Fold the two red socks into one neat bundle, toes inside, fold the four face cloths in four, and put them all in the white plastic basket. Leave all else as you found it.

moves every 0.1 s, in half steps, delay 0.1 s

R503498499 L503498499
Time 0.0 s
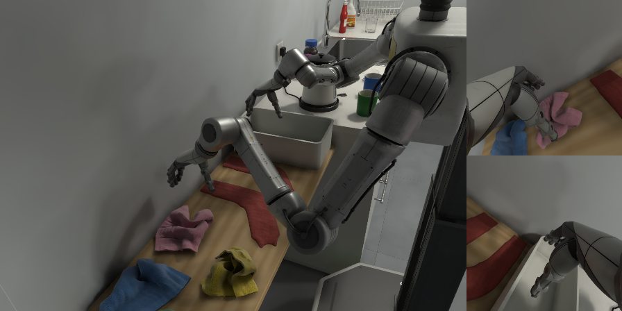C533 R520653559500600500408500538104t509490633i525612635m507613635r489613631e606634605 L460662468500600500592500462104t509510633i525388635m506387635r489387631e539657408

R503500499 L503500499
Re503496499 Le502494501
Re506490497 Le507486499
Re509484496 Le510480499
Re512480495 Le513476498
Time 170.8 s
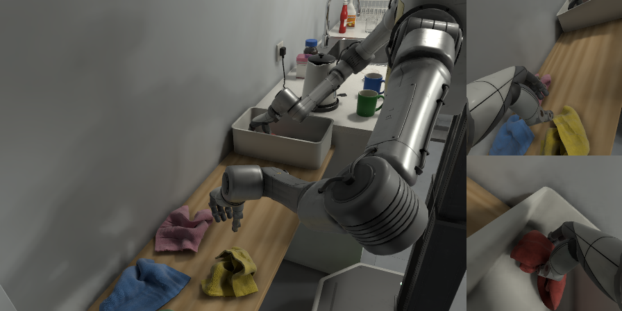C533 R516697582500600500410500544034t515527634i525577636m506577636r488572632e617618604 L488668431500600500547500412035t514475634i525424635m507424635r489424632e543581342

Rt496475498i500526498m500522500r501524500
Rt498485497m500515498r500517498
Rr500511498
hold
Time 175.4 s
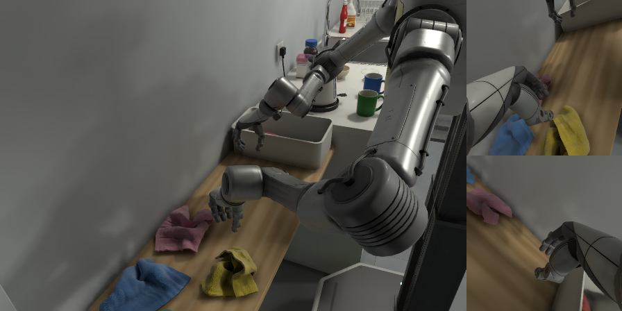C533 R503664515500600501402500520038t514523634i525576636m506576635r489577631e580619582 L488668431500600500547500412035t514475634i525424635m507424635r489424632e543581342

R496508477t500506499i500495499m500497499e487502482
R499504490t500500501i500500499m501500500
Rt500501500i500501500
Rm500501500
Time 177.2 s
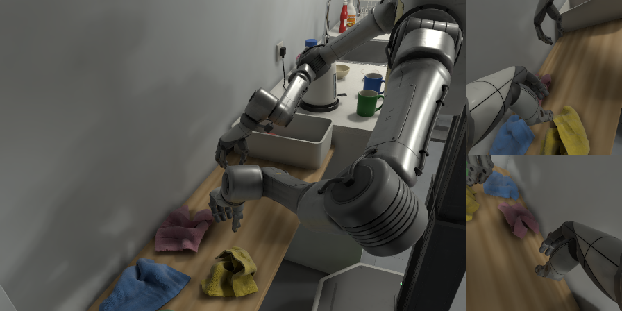C533 R488670497500600501404500474024t515531633i524570635m506573635r489573631e565610574 L488668431500600500547500412035t514475634i525424635m507424635r489424632e543581342

R467514464497466501500t499496502i501503501m500501501
R467516464497466501500t500498500
R467518464499466502500t500498500
R464520462498464504500i500501500
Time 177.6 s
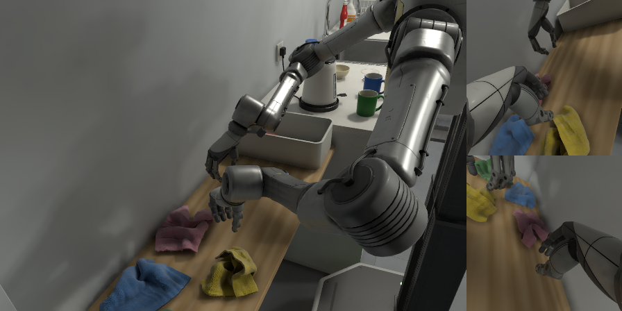C533 R480674490501600500413501451028t515529634i525572636m506573636r489573631e557604568 L488668431500600500547500412035t514475634i525424635m507424635r489424632e543581342

R464524462495464504500
R464526462495464504500
R465528465495464504500
R468532467496468503500
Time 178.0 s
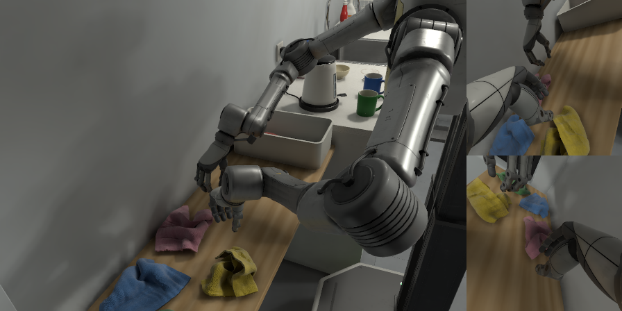C533 R472680481499600498429498430028t515529634i525573636m506573636r489573631e549597556 L488668431500600500547500412035t514475634i525424635m507424635r489424632e543581342

R473532469496472503500
R482532474498478504500
R492532482500484504500
R500530488501490503500
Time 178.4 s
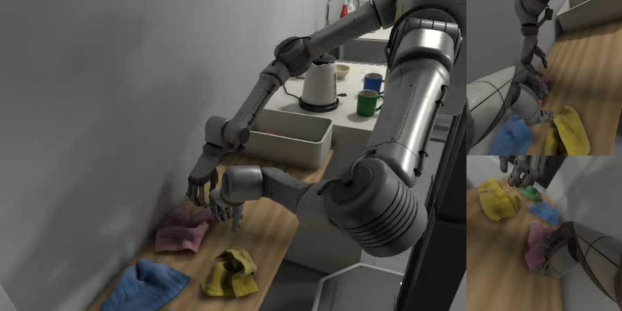C533 R466686476498600496442495418028t515529634i525573636m506573636r489573631e545595543 L488668431500600500547500412035t514475634i525424635m507424635r489424632e543581342

R503522495500494500500
R505512498
hold
hold
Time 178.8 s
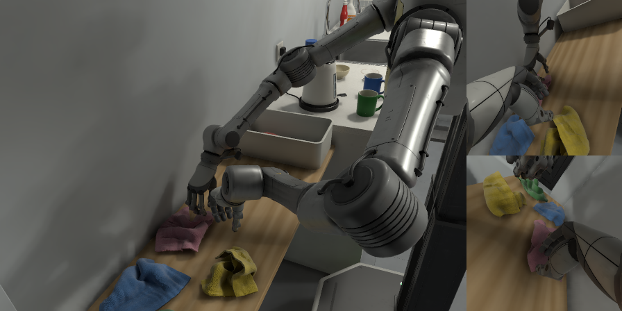C533 R466692474498600495447495415028t515529634i525573636m506573636r489573631e547599533 L488668431500600500547500412035t514475634i525424635m507424635r489424632e543581342

hold
hold
hold
R508494502
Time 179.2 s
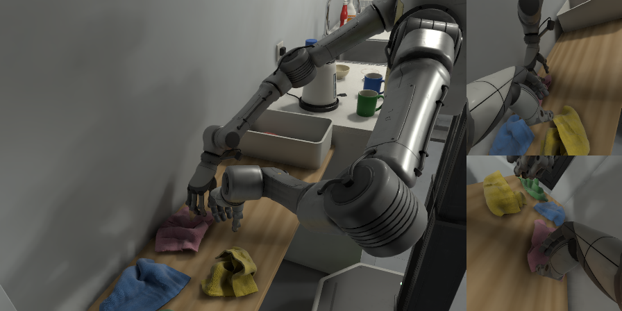C533 R466692474498600495447495416028t515529634i525573636m506573636r489573631e547599533 L488668431500600500547500412035t514475634i525424635m507424635r489424632e543581342

R510492503
hold
hold
hold
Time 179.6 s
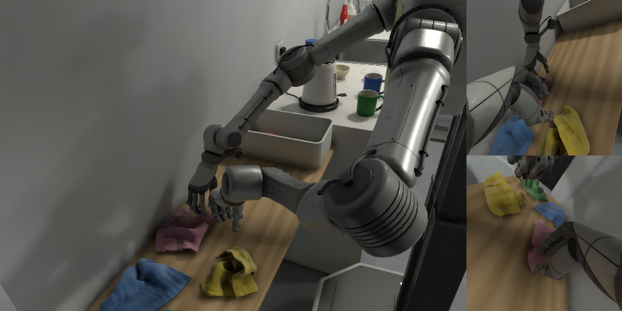C533 R466691474498600496447495415028t515529634i525573636m506573636r489573631e546599535 L488668431500600500547500412035t514475634i525424635m507424635r489424632e543581342

R504500500
R504502500
R504506500
R506510501
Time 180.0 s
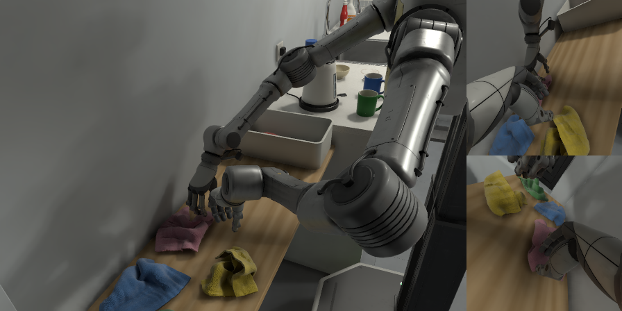C533 R466693474498600495447495416028t515529634i525573636m506573636r489573631e547600533 L488668431500600500547500412035t514475634i525424635m507424635r489424632e543581342

R506514501502500501500
R504514502
R504514500
R506514501502502501500
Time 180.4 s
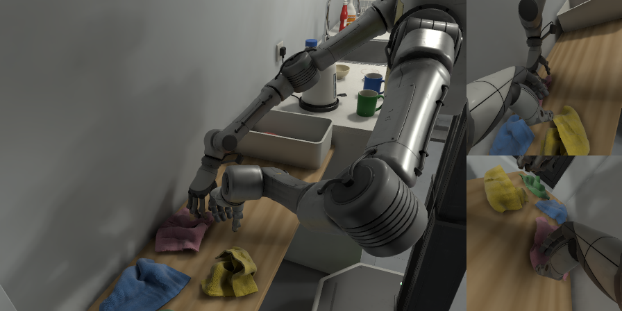C533 R466696474498600496447495415028t515529634i525572635m506573636r489573631e549602525 L488668431500600500547500412035t514475634i525424635m507424635r489424632e543581342

R508510502
hold
hold
R507504504
